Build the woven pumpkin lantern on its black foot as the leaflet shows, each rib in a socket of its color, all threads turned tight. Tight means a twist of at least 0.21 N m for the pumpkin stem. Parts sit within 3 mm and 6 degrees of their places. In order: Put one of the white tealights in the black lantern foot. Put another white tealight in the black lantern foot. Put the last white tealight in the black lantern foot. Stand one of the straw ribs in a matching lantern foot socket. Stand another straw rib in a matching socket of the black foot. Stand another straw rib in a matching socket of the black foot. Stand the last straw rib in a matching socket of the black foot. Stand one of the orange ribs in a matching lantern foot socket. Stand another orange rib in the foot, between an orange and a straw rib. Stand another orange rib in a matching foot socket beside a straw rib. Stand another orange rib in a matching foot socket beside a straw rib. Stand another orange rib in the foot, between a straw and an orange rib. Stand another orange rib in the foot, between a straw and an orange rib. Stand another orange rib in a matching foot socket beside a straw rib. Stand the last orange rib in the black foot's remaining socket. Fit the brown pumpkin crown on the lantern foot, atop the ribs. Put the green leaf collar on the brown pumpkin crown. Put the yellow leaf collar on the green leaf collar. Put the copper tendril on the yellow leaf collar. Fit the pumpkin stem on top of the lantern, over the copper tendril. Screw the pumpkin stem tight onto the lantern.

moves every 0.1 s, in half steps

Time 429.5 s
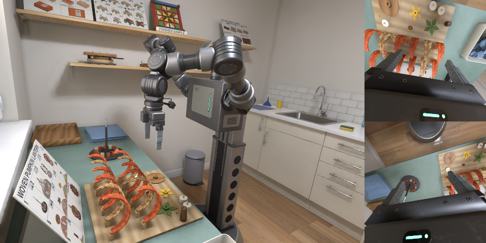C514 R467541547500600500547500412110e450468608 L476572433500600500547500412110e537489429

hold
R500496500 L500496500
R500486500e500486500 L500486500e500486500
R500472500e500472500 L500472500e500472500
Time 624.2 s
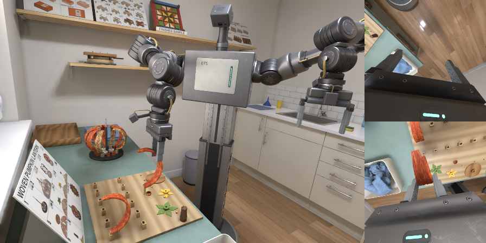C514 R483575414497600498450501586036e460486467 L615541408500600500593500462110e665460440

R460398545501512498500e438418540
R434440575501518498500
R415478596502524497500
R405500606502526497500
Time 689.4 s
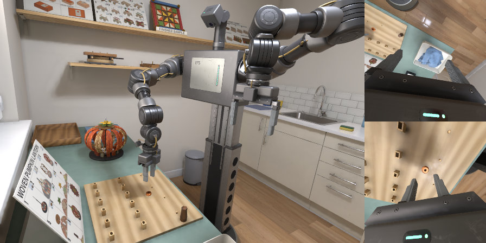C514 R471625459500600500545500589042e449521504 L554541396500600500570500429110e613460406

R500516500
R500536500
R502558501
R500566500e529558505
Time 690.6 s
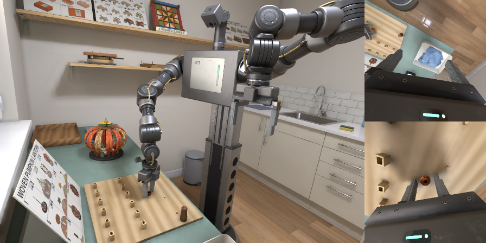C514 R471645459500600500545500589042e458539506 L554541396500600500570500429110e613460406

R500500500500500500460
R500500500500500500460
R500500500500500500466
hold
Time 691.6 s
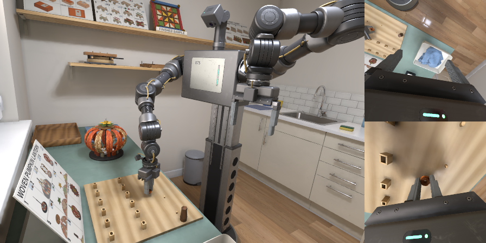C514 R471641459500600500545500589023e455536506 L554541396500600500570500429110e613460406

R493402509
R473394535501506498500
R451406563501512498500e402436550
R428424586501518498500
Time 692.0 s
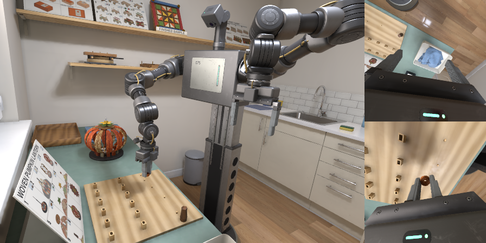C514 R466621465499600499549501587023e439523512 L554541396500600500570500429110e613460406

R417438600501520498500
R415448606501520498500
R415450606501520498500
R419450604503520500500e426458607
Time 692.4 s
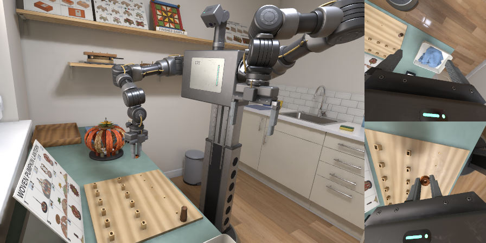C514 R449609485500600499561501579023e419515532 L554541396500600500570500429110e613460406

R416448604503522500500e435448609
R416450604503522500500e444434611
R416450604501520498500e454440614
R416450604500520500500e462448623
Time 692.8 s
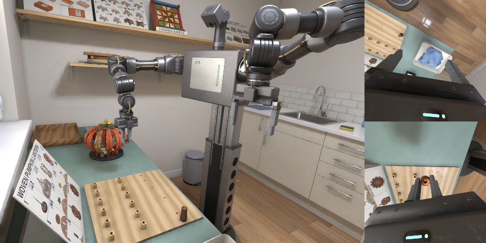C514 R431599506500600500572500570023e407504555 L554541396500600500570500429110e613460406

R416450604500520500500e471458627
R416448604501520498500e482460630
R418448601500520500500
R417452603502520501500e503460616
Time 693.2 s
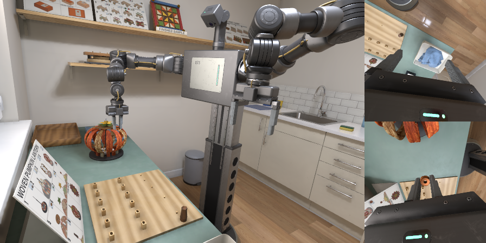C514 R414588526500600499581500559023e403495581 L554541396500600500570500429110e613460406

R417450603502520501500e510454610
R423452595503520500500e514464595
R429454587500518500500e518478588
R442464571500514500500e516484564
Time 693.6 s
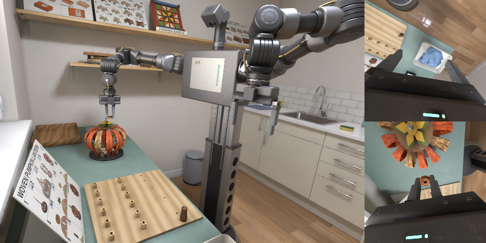C514 R398578546500600500588500547023e405488602 L554541396500600500570500429110e613460406

R459476549502510501500e512482540
R477488526e506484515
hold
hold
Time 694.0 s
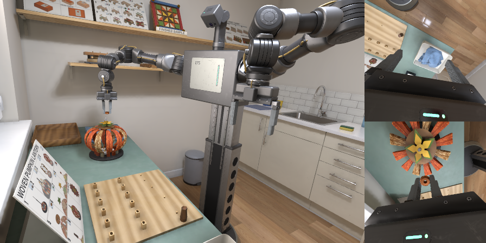C514 R392575553500600500590500543023e407486607 L554541396500600500570500429110e613460406

R501500498500500500500
hold
hold
hold
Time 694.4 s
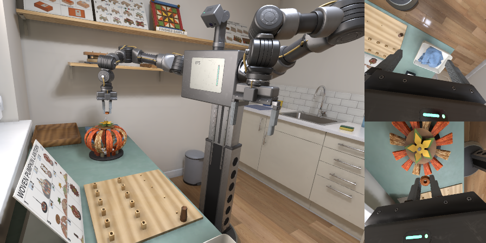C514 R392575553500600500590500543023e407486607 L554541396500600500570500429110e613460406

hold
hold
R490506523
R479512547
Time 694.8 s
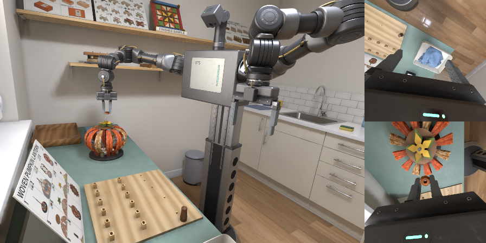C514 R392575554500600500590500543023e407486608 L554541396500600500570500429110e613460406

R470520568
R466524572
R476528553
R489530524
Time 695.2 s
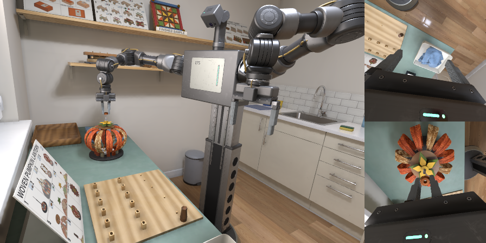C514 R385580567500600500590500543023e410490617 L554541396500600500570500429110e613460406

R496524505
R499514502
hold
hold
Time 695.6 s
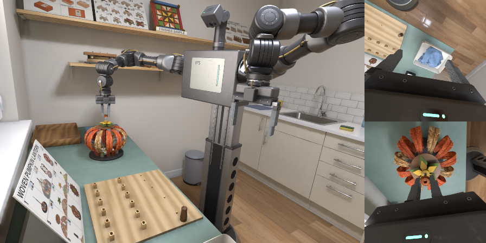C514 R385584567500600500590500543023e410491618 L554541396500600500570500429110e613460406

hold
R500500500
hold
R501502498
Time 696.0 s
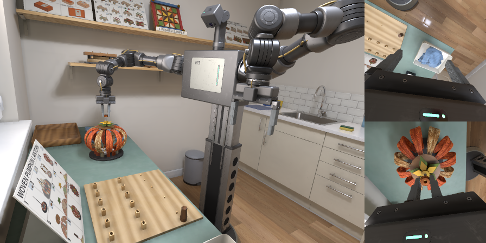C514 R385584568500600500590500543023e410491618 L554541396500600500570500429110e613460406

R500504500
R499506502
R499508502
R502510501
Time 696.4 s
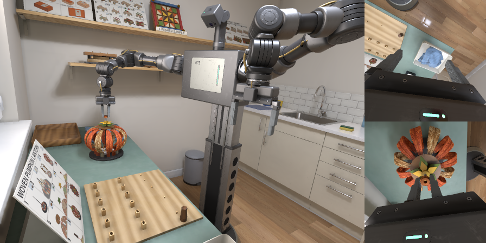C514 R385585568500600500590500543023e409492617 L554541396500600500570500429110e613460406

R502510501
hold
hold
hold
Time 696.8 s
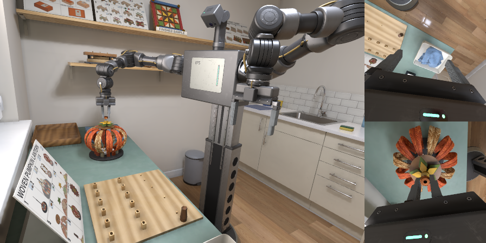C514 R385586568500600500590500543023e409492617 L554541396500600500570500429110e613460406

R500510500
R500522500
R500526500
R500520500e497502490
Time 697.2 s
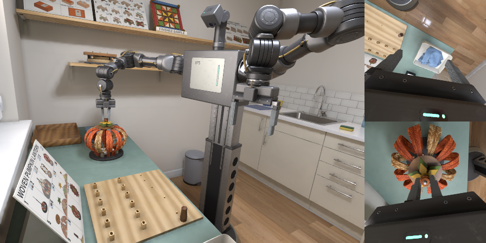C514 R385590568500600500590500543023e409494616 L554541396500600500570500429110e613460406

R500510500
hold
hold
R500502500
R500502500501502498510
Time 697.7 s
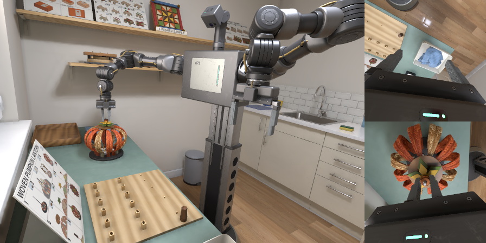C514 R385591568500600500590500543023e409493616 L554541396500600500570500429110e613460406

hold
R500502500500500500500
hold
R500496500
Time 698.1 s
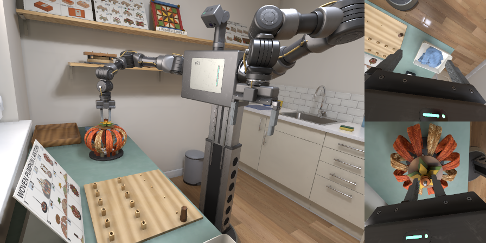C514 R385591568500600500590500543033e409493615 L554541396500600500570500429110e613460406

R500478500
R502456497500498500500
R512438481500490500500
R526436460500476500511
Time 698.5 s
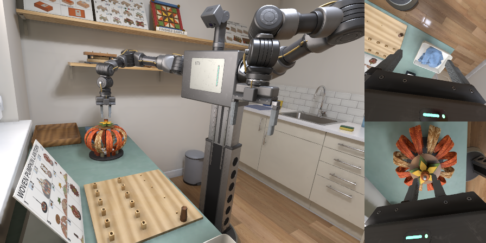C514 R386584566500600500589500545033e409491617 L554541396500600500570500429110e613460406

R546472429500458500500
R558520406501444498500e475490419
R567548392501436498500
R568550391500436500500
